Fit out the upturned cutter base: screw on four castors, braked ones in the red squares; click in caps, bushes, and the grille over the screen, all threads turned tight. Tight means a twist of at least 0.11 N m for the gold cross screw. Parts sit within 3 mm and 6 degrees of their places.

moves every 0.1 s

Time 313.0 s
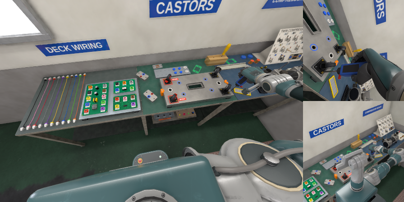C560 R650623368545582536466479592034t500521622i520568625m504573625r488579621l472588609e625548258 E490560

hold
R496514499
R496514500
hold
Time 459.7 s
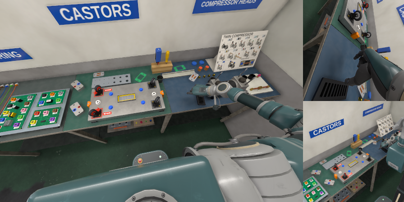C561 R582658357508590542402499521051t515502625i515592626m506544574r490540566l479539560e620573262 E490560

R548516497504486499500
R542516497503488499500
R530513497503491499500
R520508497503494499500
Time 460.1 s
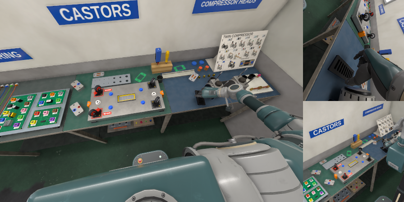C561 R597664357501588547400498505051t515502625i515592626m506544574r490540566l479539560e617581261 E490560

R509504497502496499500
R503501497
R500500497500500499500
hold
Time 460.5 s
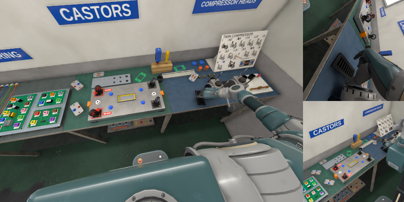C561 R599665357500588548400499503051t515502625i515592626m506544574r490540566l479539560e616583261 E490560

hold
R500494497
R500486498
R500474498
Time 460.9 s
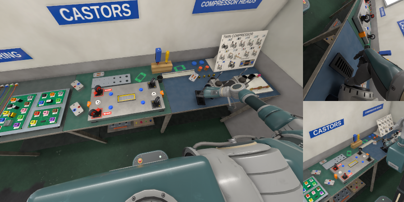C561 R599661357501588547400499503050t517503625i515592626m506544574r490540566l479539560e617581261 E490560

R501463498t498500500e505482506
R502453497t498499500e507474505
R502446498500500500500e507470504
R501443497
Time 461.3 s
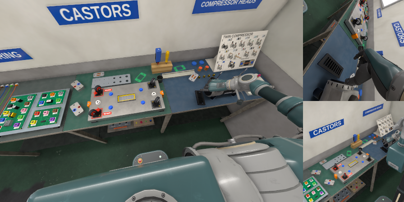C561 R599645358501588547400500503051t515502625i515592626m506544574r490540566l479539560e622566260 E490560

R500443497
R500448497
R500456496
R500468495
